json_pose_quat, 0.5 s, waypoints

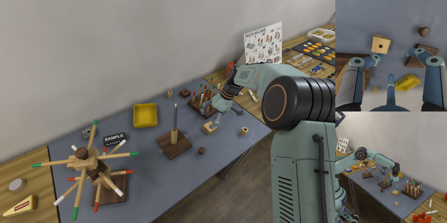R 579 104 114, -9 21 -97, -50 83 23, 69, tips 0 -26 146, 44 25 147, -44 25 146. Base. Head 11 48. Camera 50 225 721, 65 13 -74, 19 -98 0
{"arm": {"position": [0.579, 0.104, 0.114], "rotation": [0.016, 0.263, -0.957, -0.117], "gripper": 0.069, "thumb": [0.000, -0.026, 0.146], "index": [0.044, 0.025, 0.147], "middle": [-0.044, 0.025, 0.146]}, "base": [0.000, 0.000, 0.000], "head": [0.192, 0.840]}

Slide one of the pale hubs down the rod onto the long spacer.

{"arm": {"position": [0.612, 0.076, 0.072], "rotation": [0.027, 0.362, -0.929, -0.070], "gripper": 0.068, "index": [0.044, 0.026, 0.147]}}
